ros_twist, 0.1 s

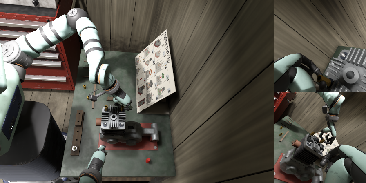R 476 -184 1081, 7 20 -98, 36 91 21, 14, tips 14 20 91, 14 58 92, 6 36 62. L 556 37 1046, 3 -2 -100, -94 34 -4, 3, tips 14 -27 90, 15 -49 92, 5 -38 53. Base. Camera 512 -331 1797, 12 51 -85, 99 -2 13

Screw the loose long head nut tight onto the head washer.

right_twist: {linear: {x: 0.000, y: 0.000, z: 0.000}, angular: {x: 0.00, y: 0.00, z: 0.00}}
right_gripper: {position: 0.014}
right_thumb: {thumb_x: 0.000, thumb_y: 0.000, thumb_z: 0.000}
right_index: {index_x: 0.000, index_y: 0.000, index_z: 0.000}
right_middle: {middle_x: 0.000, middle_y: 0.000, middle_z: 0.000}
left_twist: {linear: {x: 0.004, y: -0.004, z: 0.000}, angular: {x: 0.03, y: 0.02, z: -2.22}}
left_gripper: {position: 0.000}
left_thumb: {thumb_x: 0.000, thumb_y: 0.000, thumb_z: 0.000}
left_index: {index_x: 0.000, index_y: 0.000, index_z: 0.000}
left_middle: {middle_x: 0.000, middle_y: 0.000, middle_z: 0.000}
cmd_vel: {linear: {x: 0.000, y: 0.000}, angular: {z: 0.00}}
